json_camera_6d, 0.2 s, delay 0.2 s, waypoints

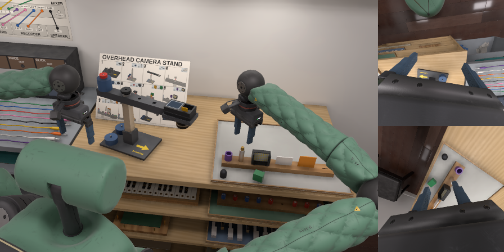R 192 34 1252, -2 81 59, -57 -49 65, 54. L -373 29 1182, -2 81 59, -89 -28 36, 110. Base. Camera 966, 2 -81 -59
{"right": {"position": [0.192, 0.034, 1.252], "rotation": [-0.819, 0.325, -0.473, -0.574, -0.493, 0.654], "gripper": 0.054}, "left": {"position": [-0.373, 0.029, 1.182], "rotation": [-0.453, 0.520, -0.724, -0.891, -0.279, 0.357], "gripper": 0.110}, "base": [0.000, 0.000, 0.000]}

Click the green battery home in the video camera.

{"right": {"position": [0.241, 0.092, 1.277], "rotation": [-0.609, 0.458, -0.648, -0.793, -0.371, 0.483], "gripper": 0.054}, "left": {"position": [-0.373, 0.029, 1.182], "rotation": [-0.453, 0.521, -0.723, -0.891, -0.281, 0.357], "gripper": 0.110}, "base": [0.000, 0.000, 0.000]}
